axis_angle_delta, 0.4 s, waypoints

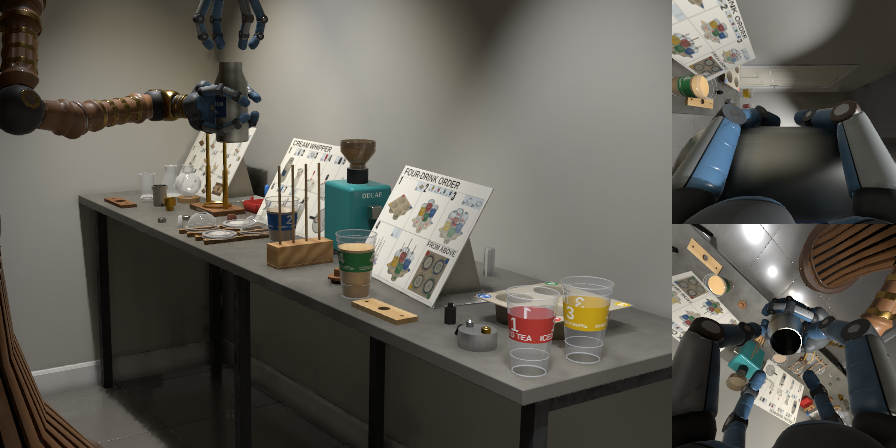R 537 33 581, 1 0 -100, -27 96 0, 93, tips 0 -56 179, 56 1 179, 0 57 179, -55 0 179. L 573 -3 424, 70 -71 0, 50 50 71, 40, tips 0 34 175, 24 4 172, -4 -26 173, -25 -2 172. Base. Camera 79 -2300 604, 29 94 -19, 96 -29 1

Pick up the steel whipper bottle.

right position: 0.0 0.0 1.0; rotation: -0.09 0.98 -0.15 0.2; gripper: 9.4; thumb: 0.0 0.0 0.0; index: 0.1 0.0 0.0; middle: 0.0 0.1 0.0; ring: -0.1 0.0 0.0
left position: 0.0 0.0 0.0; rotation: 0.79 0.60 0.04 0.3; gripper: 2.4; thumb: -0.1 -2.5 -1.3; index: -1.6 -1.2 -0.7; middle: 1.7 1.6 -0.7; ring: 1.7 1.9 -0.8
